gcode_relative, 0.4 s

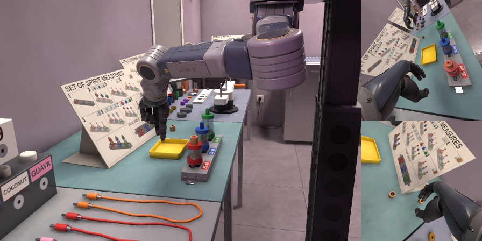R 519 -269 111, -1 0 -100, 79 61 0, 28, tips 15 26 124, 24 70 125, 6 69 125, -10 40 66, -21 39 59. L 380 259 148, 0 -1 -100, -39 92 -1, 30, tips 15 -24 124, 24 -69 126, 6 -70 125, -10 -40 66, -21 -39 60. Base. Camera 98 1115 447, 24 -93 -28, -97 -24 -4

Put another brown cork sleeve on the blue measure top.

T1 G91 G1 X57.8 Y-0.3 Z-40.6 A-0.6 B-0.2 C1.5 S33.7
T1 M100 (thumb) -1.0 -7.6 1.6
T1 M100 (index) 0.0 4.0 1.6
T1 M100 (middle) 0.0 4.3 1.6
T1 M100 (ring) 0.0 -0.1 2.4
T1 M100 (little) 0.4 0.0 1.3
T2 G91 G1 X11.1 Y9.0 Z-12.8 A-0.1 B-0.3 C5.9 S30.8
